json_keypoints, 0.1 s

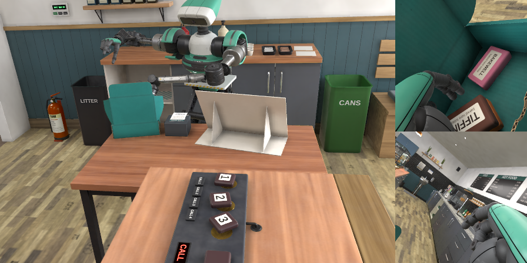R 532 -304 387, 68 12 -72, 71 12 70, 55, tips 15 -1 124, 15 94 125, 6 43 74, -10 40 66, -21 39 60. L 535 -121 54, 0 0 -100, -100 0 0, 80, tips 15 1 125, 24 -94 125, 7 -95 125, -10 -41 65, -21 -40 58. Base. Camera 1940 1002 814, -79 -45 -43, -47 88 -5
{"right": {"points": [449.9, -318.6, 472.8, 505.6, -308.1, 360.7, 558.4, -299.1, 412.6], "thumb": [14.7, -0.7, 124.3], "index": [15.3, 94.2, 125.2], "middle": [6.1, 43.5, 74.5], "ring": [-9.7, 40.2, 66.1], "little": [-21.3, 39.0, 59.7]}, "left": {"points": [534.8, -120.6, 173.6, 484.9, -120.8, 53.6, 585.1, -121.0, 53.7], "thumb": [15.1, 0.8, 124.7], "index": [23.9, -94.2, 125.4], "middle": [6.8, -94.6, 125.2], "ring": [-9.9, -40.9, 65.3], "little": [-21.3, -39.8, 58.5]}, "base": [0.0, 0.0, 0.000]}

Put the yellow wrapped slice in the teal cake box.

{"right": {"points": [449.6, -318.4, 472.9, 505.5, -307.9, 360.8, 558.1, -298.9, 412.5], "thumb": [14.8, -1.1, 124.0], "index": [15.0, 93.5, 125.1], "middle": [6.1, 43.3, 73.8], "ring": [-10.5, 40.0, 65.8], "little": [-20.9, 39.8, 59.4]}, "left": {"points": [526.3, -125.3, 215.3, 476.1, -125.3, 95.2, 576.7, -125.6, 95.3], "thumb": [15.3, 1.4, 124.6], "index": [23.9, -93.8, 125.3], "middle": [6.7, -94.8, 125.2], "ring": [-9.9, -40.1, 65.5], "little": [-21.3, -38.8, 59.5]}}
